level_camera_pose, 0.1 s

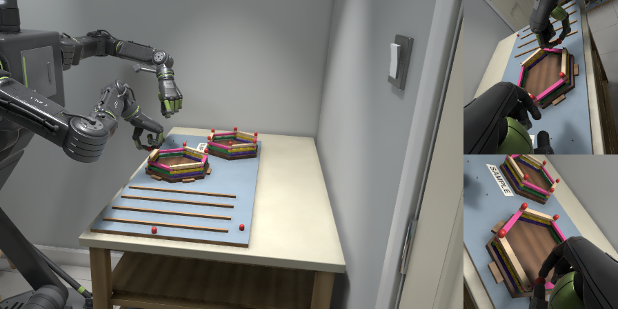R -239 466 1301, 0 100 0, 91 0 41, 2, tips 17 34 106, 18 57 108, 7 44 68, -10 41 60, -21 40 55. L -222 418 1537, -1 100 0, -40 0 92, 8, tips 18 -31 106, 18 -64 108, 6 -43 74, -10 -40 66, -21 -39 59. Base. Camera 557, 2 34 94, 100 -5 0
R440617575500600500591500541002t500500500i500500500m500500500r500500500l500500500 L445604634499600500460500592008t500500500i500500500m500500500r500500500l500500500 B500500500

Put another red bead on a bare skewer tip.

R440618575500600500591500541000t500502499i500497499r500500499
